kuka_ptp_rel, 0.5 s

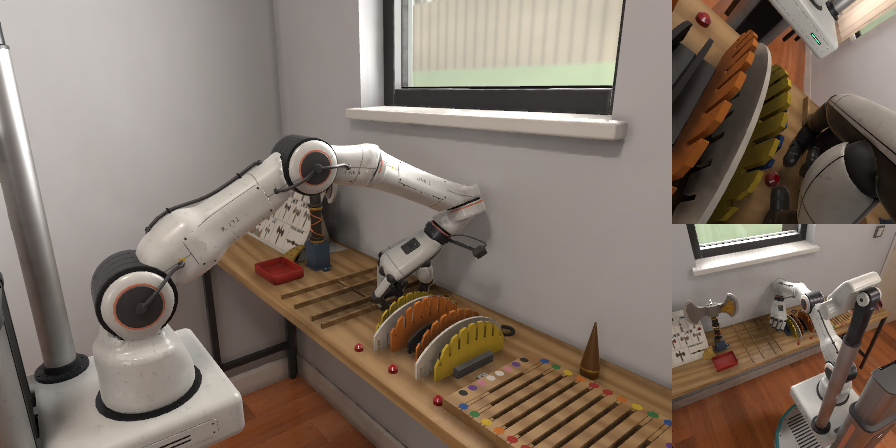R joints 4 55 60 -117 -125 47, 644 34 15, 6 25 -97, -97 26 0, 14, tips 24 42 155, 24 91 157, 9 62 106, -14 57 94, -30 56 85. Torso joints 369. Base. Camera -50 -785 555, 51 81 -29, 84 -55 -4

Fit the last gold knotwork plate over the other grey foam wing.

PTP_REL {A1 0.01, A2 1.01, A3 0.10, A4 -1.06, A5 1.66, A6 -1.37}
GRIP(13.4)
